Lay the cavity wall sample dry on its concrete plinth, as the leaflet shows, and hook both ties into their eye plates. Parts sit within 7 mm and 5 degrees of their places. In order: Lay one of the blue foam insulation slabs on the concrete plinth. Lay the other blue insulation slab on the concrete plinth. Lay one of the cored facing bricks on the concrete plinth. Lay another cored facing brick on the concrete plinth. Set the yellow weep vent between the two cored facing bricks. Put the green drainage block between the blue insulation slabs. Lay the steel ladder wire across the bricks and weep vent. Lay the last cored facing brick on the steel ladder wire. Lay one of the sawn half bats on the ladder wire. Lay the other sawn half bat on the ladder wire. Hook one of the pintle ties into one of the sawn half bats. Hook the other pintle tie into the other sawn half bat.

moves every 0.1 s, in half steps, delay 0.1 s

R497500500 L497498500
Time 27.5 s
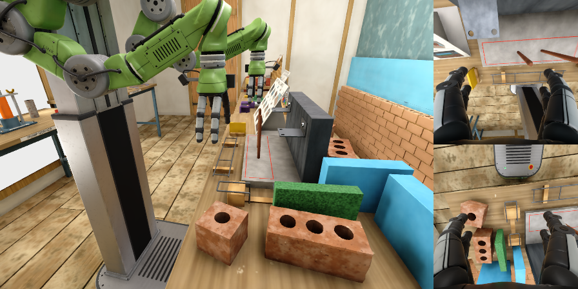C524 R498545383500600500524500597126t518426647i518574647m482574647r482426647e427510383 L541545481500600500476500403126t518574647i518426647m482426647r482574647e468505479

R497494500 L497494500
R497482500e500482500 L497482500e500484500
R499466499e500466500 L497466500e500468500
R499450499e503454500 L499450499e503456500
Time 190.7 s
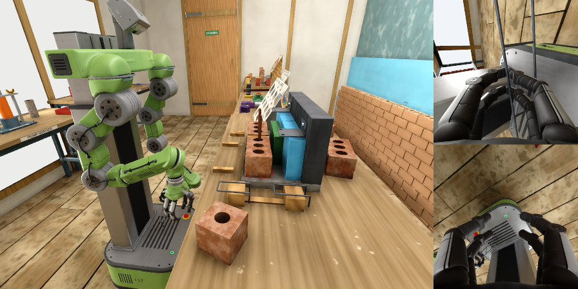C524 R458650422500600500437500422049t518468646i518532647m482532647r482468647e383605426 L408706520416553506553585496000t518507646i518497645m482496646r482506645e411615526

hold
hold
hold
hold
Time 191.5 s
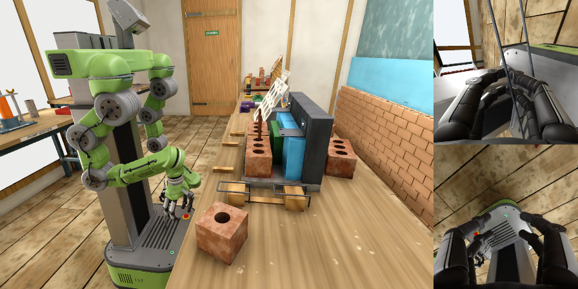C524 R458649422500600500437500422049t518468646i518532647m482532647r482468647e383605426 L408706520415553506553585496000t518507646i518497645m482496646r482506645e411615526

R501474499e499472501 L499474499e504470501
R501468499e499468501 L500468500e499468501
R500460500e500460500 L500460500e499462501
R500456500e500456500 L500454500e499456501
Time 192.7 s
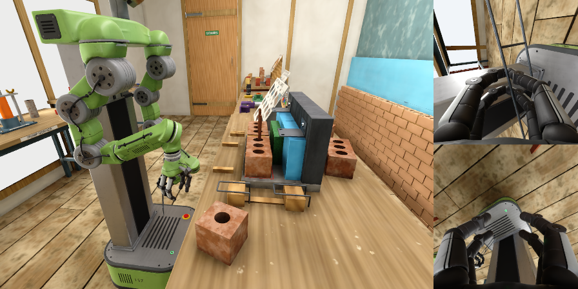C524 R458623422500600500437500422049t518468646i518532647m482532647r482468647e384580426 L408679520415553506553585496000t518507646i518497645m482496646r482506645e411589526

R501452499e500452500 L501452499e500454500
R500454500e499452501 L500454500e501454501
R500454500e499454499 L500454500e500452500
R500454500e500454500 L500452500e500452500
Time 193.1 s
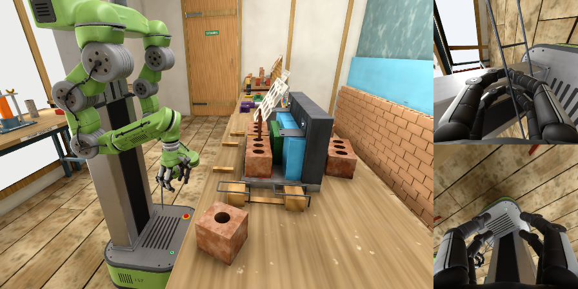C524 R458613421500600500437500422049t518468646i518532647m482532647r482468647e384569426 L408669520415553506553585496000t518507646i518497645m482496646r482506645e411579526

R500454500e500454500 L500454500e501454501
R500454500e500454500 L500454500e500456500
R501456501e500456500 L501456501e500456500
R501454501e500456500 L501454501e500454500
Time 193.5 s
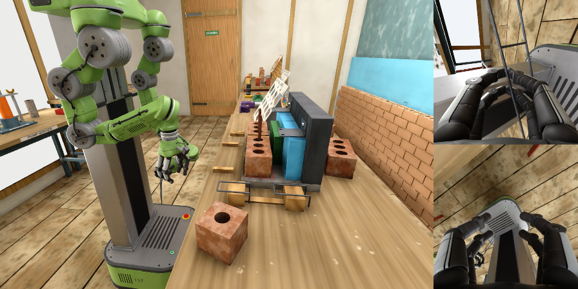C524 R458603421500600500437500422049t518468646i518532647m482532647r482468647e384560426 L407660520415553506553585496000t518507646i518497645m482496646r482506645e411569526

R500456500e499456501 L501456499e501456501
R500458500e499456501 L501458499e501456501
R500458500e499456501 L500456500e500456500
R500454500e500456500 L500452500e499454501
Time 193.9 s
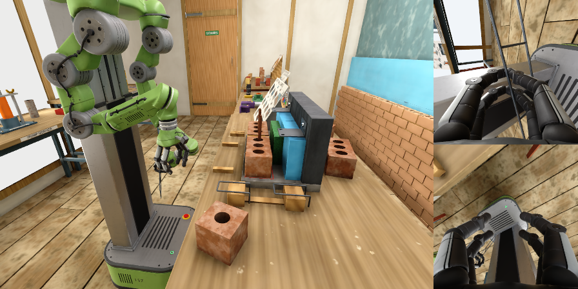C524 R458593422500600500437500422049t518468646i518532647m482532647r482468647e384550426 L408651520415553506553585496000t518507646i518497645m482496646r482506645e411560526

R501456499e499456501 L500454500e500454500
R501456499e499456501 L500456500e500456500
R500454500e500456500 L500454500e500456500
R500454500e500456500 L500454500e499456501
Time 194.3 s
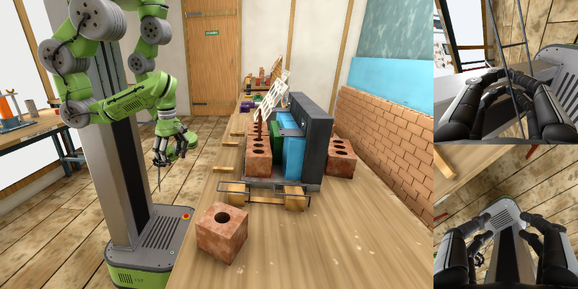C524 R458584421500600500437500422049t518468646i518532647m482532647r482468647e384541426 L407641520415553506553585496000t518507646i518497645m482496646r482506645e411550526

R500456500e500456500 L500454500e500456500
R500456500e499456501 L500456500e501456501
R500458500e499456501 L500458500e503456500
R500456500e500456500 L500456500e500456500
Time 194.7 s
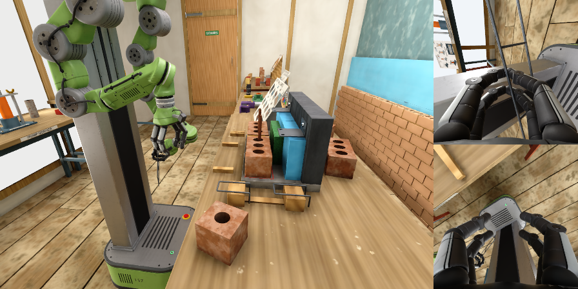C524 R458575421500600500437500422049t518468646i518532647m482532647r482468647e384532426 L407631520415553506553585496000t518507646i518497645m482496646r482506645e411541526

R500456500e500456500 L503454500e500456500
R501456501e500456500 L501456499e500456500
R500456500e500456500 L500456500e500456500
R500456500e499456501 L500456500e500456500
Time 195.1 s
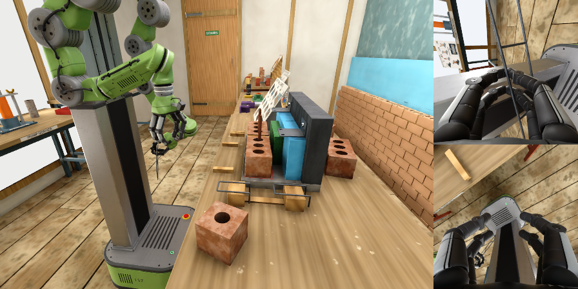C524 R458565422500600500437500422049t518468646i518532647m482532647r482468647e384522426 L408622520415553506553585496000t518507646i518497645m482496646r482506645e411531526

R501458499e499456501 L500456500e500456500
R501458499e500458500 L500458500e501456501
R500460500e499460501 L500460500e503458500
R500466500e497462500 L501466501e504462498
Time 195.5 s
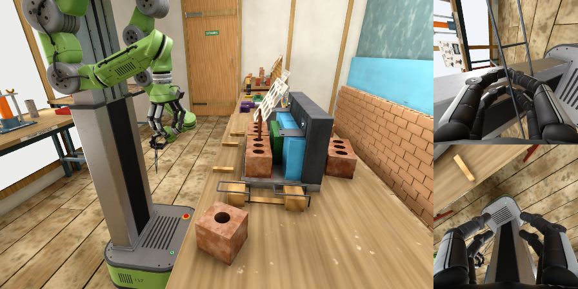C524 R458556421500600500437500422049t518468646i518532647m482532647r482468647e384513426 L407613520415553506553585496000t518507646i518497645m482496646r482506645e411522526

R501472501e497466500 L501472501e506468500
R500480500e497476500 L501480499e503478500
R500486500e499486501 L501486499e500486500
L500492500
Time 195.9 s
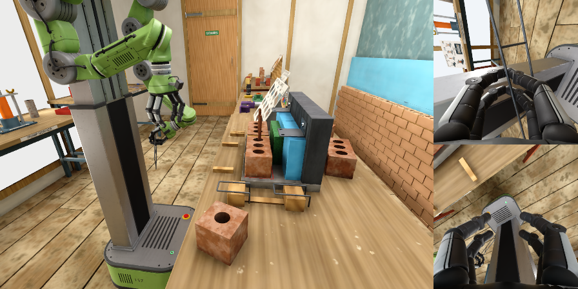C524 R458550421500600500437500422049t518468646i518532647m482532647r482468647e383506426 L408607520415553506553585496000t518507646i518497645m482496646r482506645e412515526

hold
hold
hold
L511496499501500496500
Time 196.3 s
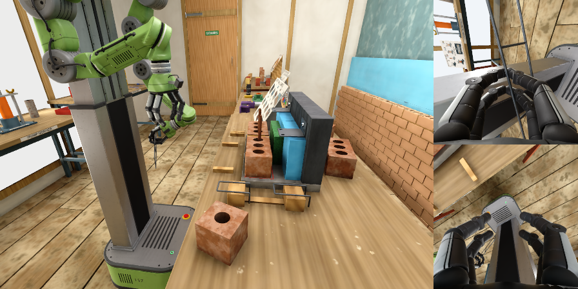C524 R458550421500600500437500422049t518468646i518532647m482532647r482468647e383505426 L407607520415553506553585496000t518507646i518497645m482496646r482506645e412515526

L522496496500500492500
L532494494499500489500
L536492493498500487500
L545486492498500485500
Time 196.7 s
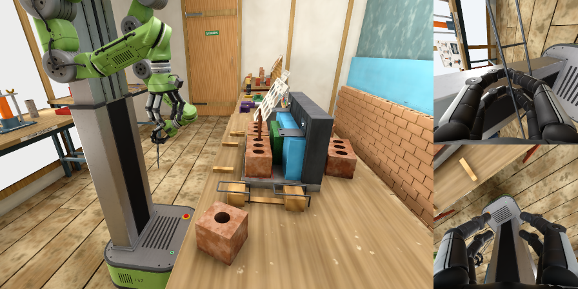C524 R458550421500600500437500422049t518468646i518532647m482532647r482468647e383505426 L412606519418557506557582496000t518507646i518497645m482496646r482506645e411514526

L550484489498500482500
L557478487499502477500
L564474486499502475500
L569466484496500472500
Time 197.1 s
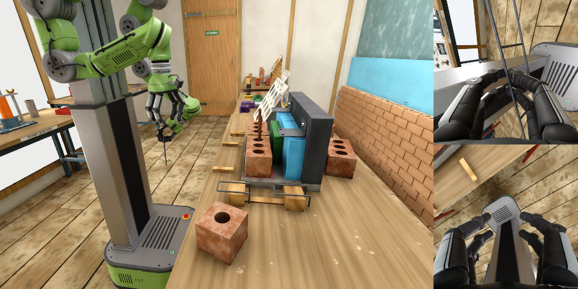C524 R458550421500600500437500422049t518468646i518532647m482532647r482468647e383505426 L422603517427568506568573494000t518507646i518497645m482496646r482506645e410512527

L573460480494502471500
L574454478496502472500
L575450477496502472500
L573448477496502472500
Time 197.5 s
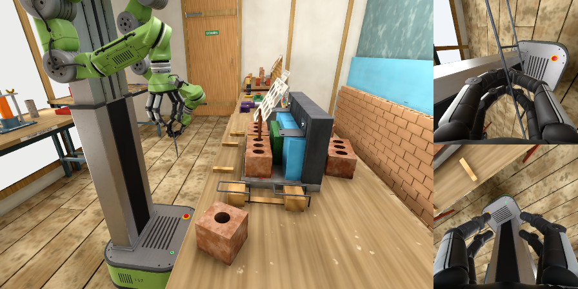C524 R458550421500600500437500422049t518468646i518532647m482532647r482468647e383505426 L438595513443582505582557492000t518507646i518497645m482496646r482506645e408509528

L571446475496502472500
L568442473497502473500
L567440471497502476500
L564442472498502479500
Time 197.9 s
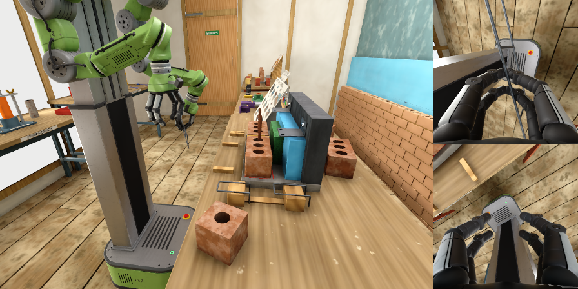C524 R458550421500600500437500422049t518468646i518532647m482532647r482468647e383505426 L454584508461592503591539489000t518507646i518497645m482496646r482506645e408506530

L564440469498502479500
L562438467498502479500
L561440466498502482500
L561440463498502485500
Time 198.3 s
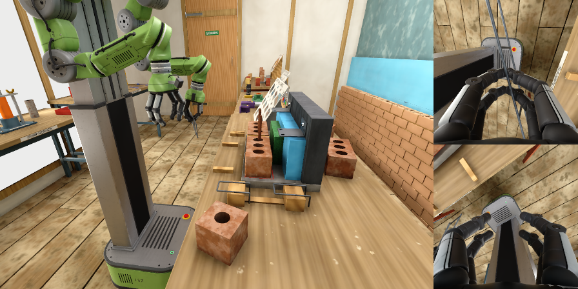C524 R458550421500600500437500422049t518468646i518532647m482532647r482468647e383505426 L468572502476597502596524487000t518507646i518497645m482496646r482506645e412505530

L562440462498502485500
L560442460499502486500
L562444459498500487500
L563446457498500490500
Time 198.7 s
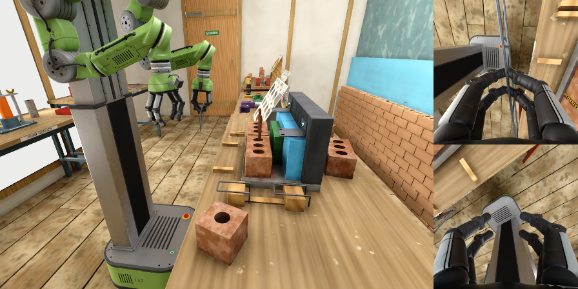C524 R458550421500600500437500422049t518468646i518532647m482532647r482468647e383505426 L481560494488599502598513486000t518507646i518497645m482496646r482506645e421504528

L563448455498502490500
L564452453500502492500m500532478
L564454450500500492500
Re500498500 L567458450498500493500e567490459
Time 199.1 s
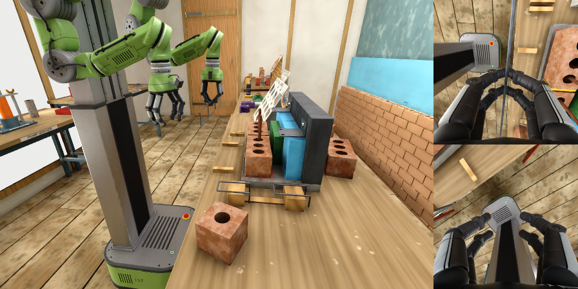C524 R458550421500600500437500422049t518468646i518532647m482532647r482468647e383505426 L495549484494600501599506485000t518506646i518497645m482495647r482504645e433501521

L567460450e569488457
L568464449498500496500
L571468449500500494500
L573472450
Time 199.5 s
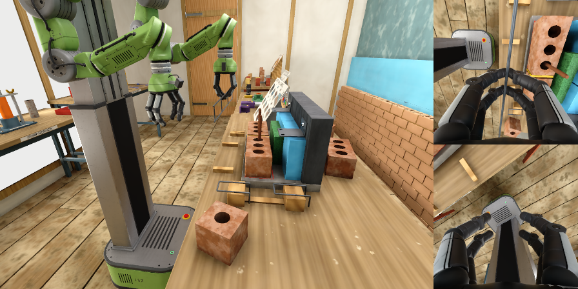C524 R458550421500600500437500422049t518468646i518532647m482532647r482468647e383505426 L509541474498600501599503485000t518507646i518497645m482495647r482504645e448498512

L571474451
L569480457
L565484462498500496500
L558488466
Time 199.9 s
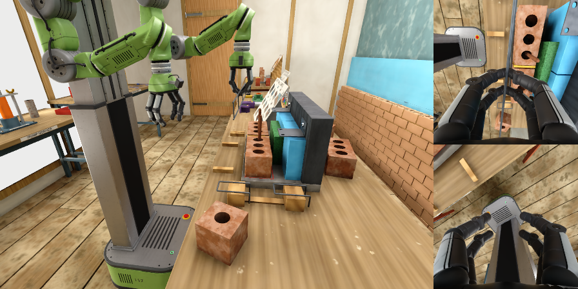C524 R458550421500600500437500422049t518468646i518532647m482532647r482468647e383505426 L525536463498600501599502485000t518507646i518497645m482495647r482504645e463492502

L553492472
L546494477
L539496481
L532496486
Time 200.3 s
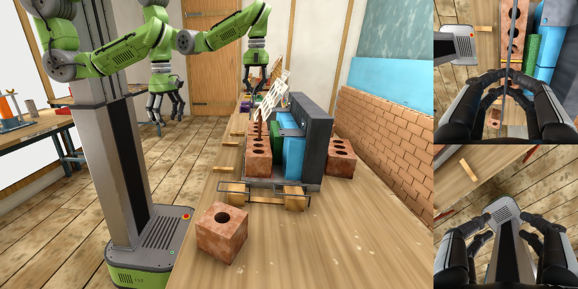C524 R458550421500600500437500422049t518468646i518532647m482532647r482468647e383505426 L537534457499600501599501485000t518507646i518497645m482495647r482504645e473488496

L525498490
L517498494
L511498497
L506498500
